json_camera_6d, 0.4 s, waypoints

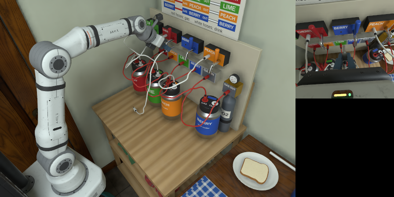R 92 -244 1033, 64 25 73, 57 50 -66, 15. Base. Camera 966, -9 -73 -67
{"arm": {"position": [0.092, -0.244, 1.033], "rotation": [0.524, -0.833, -0.178, 0.565, 0.497, -0.659], "gripper": 0.015}, "base": [0.000, 0.000, 0.000]}

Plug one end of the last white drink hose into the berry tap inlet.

{"arm": {"position": [0.149, -0.258, 1.083], "rotation": [0.502, -0.846, -0.181, 0.583, 0.485, -0.652], "gripper": 0.000}, "base": [0.000, 0.000, 0.000]}
